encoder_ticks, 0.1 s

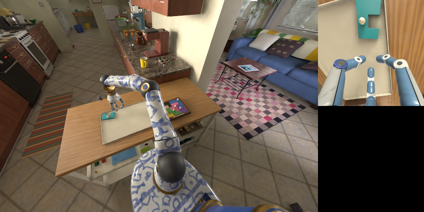R joints -154 -63 -120 67 -52 77 84, 644 20 84, 0 1 -100, 57 -82 -1, 30, tips 0 -23 147, 20 12 147, -20 11 146. Torso joints 489. Base. Camera 2 99 713, 54 -41 -74, -61 -80 0
299,1331,688,2808,1451,2923,3002,30,0,-23,147,20,12,147,-20,11,146,489,0,0,2048

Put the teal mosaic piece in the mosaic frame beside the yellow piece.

300,1332,688,2809,1451,2922,3002,29,0,-23,147,20,11,147,-20,11,146,489,9,37,2048
